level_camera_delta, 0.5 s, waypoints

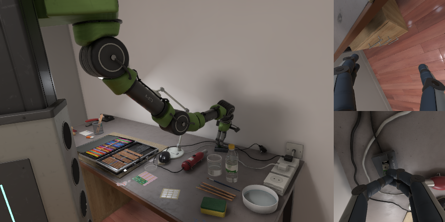R 256 540 1100, -22 97 0, -52 -12 -85, 0, tips 0 -1 138, 12 3 142, -12 2 142. L -812 562 1143, -11 88 47, 20 48 -86, 126, tips 0 75 145, 12 -74 147, -12 -74 147. Camera 1252, -3 28 96, 100 9 0

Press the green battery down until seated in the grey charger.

R500499500500495500500t500493508i500509504m500502504 L500500500
